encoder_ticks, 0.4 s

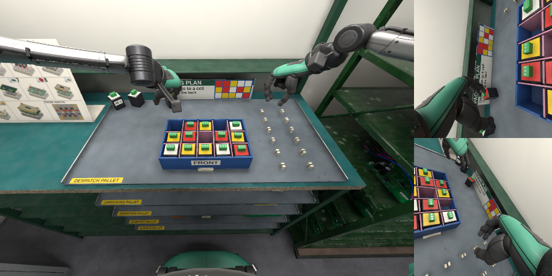R joints 113 62 -107 96 103 -51 -9, 556 -230 162, 0 0 -100, 76 65 0, 25, tips 15 26 125, 24 67 126, 6 66 126, -10 40 66, -21 40 59. L joints 122 38 -123 106 53 -51 36, 591 138 148, 36 43 -83, -77 64 -1, 57, tips 15 -11 124, 24 -83 125, 6 -83 125, -10 -41 65, -21 -39 59. Torso joints 270. Base. Head -1 43. Camera 125 -1 461, 66 -1 -75, -1 -100 0
3333,2749,826,3145,3224,1472,1946,25,15,26,125,24,67,126,6,66,126,-10,40,66,-21,40,59,3438,2482,644,3259,2652,1464,2459,57,15,-11,124,24,-83,125,6,-83,125,-10,-41,65,-21,-39,59,270,0,0,2048,2040,2536

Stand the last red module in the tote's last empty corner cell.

3332,2749,826,3143,3225,1472,1945,25,15,26,125,24,67,126,6,67,126,-10,40,66,-21,40,60,3354,2484,643,3129,2548,1661,2266,57,15,-11,124,23,-83,125,6,-83,125,-10,-40,66,-21,-39,59,270,0,0,2048,2039,2536
